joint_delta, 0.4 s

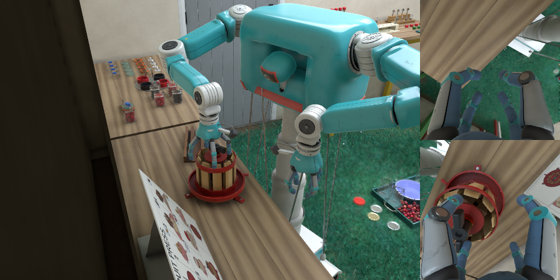R joints 75 22 -77 91 -103 85 -70, 411 -18 1012, 0 0 -100, 89 -45 0, 112, tips 0 -63 123, 62 0 123, 0 62 123, -59 0 124. L joints 73 76 -93 132 -104 67 -34, 324 291 1019, 1 0 -100, -31 -95 0, 44, tips 0 29 123, 28 0 123, 0 -29 123, -28 0 123. Torso joints 602. Base. Camera 986 734 1664, -51 -67 -53, -78 62 -3

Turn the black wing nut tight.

R486544479628488502503501t500500500i500500500m500500500r496500499 L501497500500500502503499t500500500i500500500m500500500r500500500 B500500500
